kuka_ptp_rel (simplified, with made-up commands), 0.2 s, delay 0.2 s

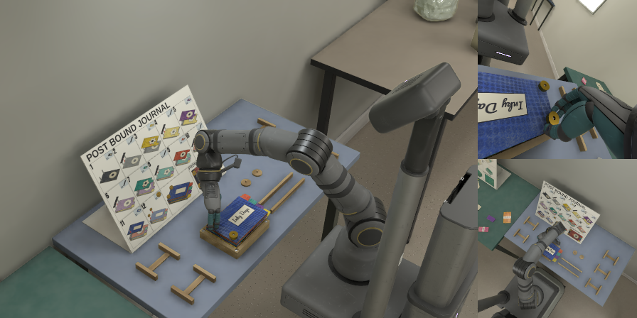R joints -39 32 -35 92 47 89 -138, 412 164 61, 0 0 -100, -63 77 0, 22, tips 13 22 104, 17 57 105, 3 56 105. Torso joints 458. Base. Camera -305 1083 1264, 44 -63 -64, -80 -60 4

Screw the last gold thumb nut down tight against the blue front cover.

GRIP(4.3)
SET_thumb({thumb_x 0.0, thumb_y 2.9, thumb_z -0.8})
SET_index({index_x 0.0, index_y 1.3, index_z 0.1})
SET_middle({middle_x 0.0, middle_y 1.0, middle_z -0.4})
